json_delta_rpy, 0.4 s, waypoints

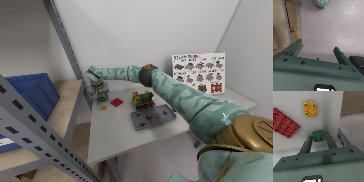R 717 -204 20, 22 -9 -97, 37 93 0, 46. L 225 463 152, 0 -1 -100, -86 50 0, 110. Base. Head -42 36. Camera 205 -58 429, 60 -54 -59, -67 -74 0

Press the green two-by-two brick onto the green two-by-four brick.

{"right": {"grip": 0.19}, "left": {"position": {"x": 0.4, "y": -0.1, "z": 0.7}, "rotation": {"roll": 0.2, "pitch": -0.1, "yaw": -0.5}}, "base": {"forward": 0.0, "left": 0.4, "turn_left": 0.0}, "head": {"pan": 0.0, "tilt": -0.1}}
